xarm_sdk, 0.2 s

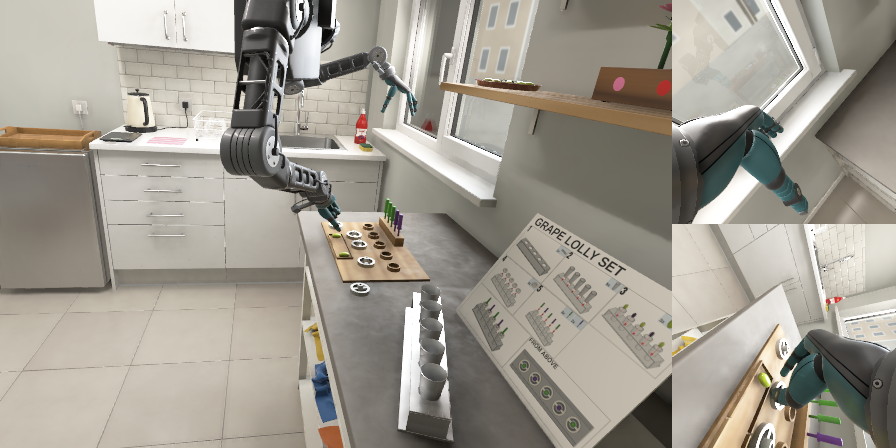R 179 29 53, 55 18 -81, -32 95 -1, 11, tips 16 29 124, 16 65 125, 6 44 73, -10 40 65. L 323 499 383, 0 0 -100, -100 0 0, 96, tips 15 12 123, 21 -106 124, 4 -106 125, -13 -107 122. Base. Camera 334 -1195 553, -12 92 -37, 98 16 8
right.set_servo_cartesian([179.1, 29.3, 52.9, -179.3, 35.5, -160.9])
right.set_gripper_position(93)
right.move_thumb(15.6, 28.9, 124.0)
right.move_index(15.7, 65.0, 125.0)
right.move_middle(6.0, 43.8, 73.3)
right.move_ring(-10.0, 40.5, 64.5)
left.set_servo_cartesian([323.1, 498.9, 383.3, -180.0, 0.0, -90.0])
left.set_gripper_position(850)
left.move_thumb(15.0, 12.0, 123.1)
left.move_index(21.1, -105.7, 124.2)
left.move_middle(4.0, -106.2, 125.3)
left.move_ring(-12.5, -106.9, 121.5)
base.move(0.0, 0.0, 0.0)

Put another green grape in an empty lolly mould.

right.set_servo_cartesian([178.1, 29.7, 40.6, -179.3, 35.5, -160.9])
right.set_gripper_position(58)
right.move_thumb(15.0, 30.9, 123.6)
right.move_index(15.0, 63.0, 124.6)
right.move_middle(5.8, 43.9, 73.5)
right.move_ring(-9.9, 40.4, 64.5)
left.set_servo_cartesian([323.1, 499.0, 383.6, -180.0, 0.0, -90.1])
base.move(0.0, 0.1, 0.0)
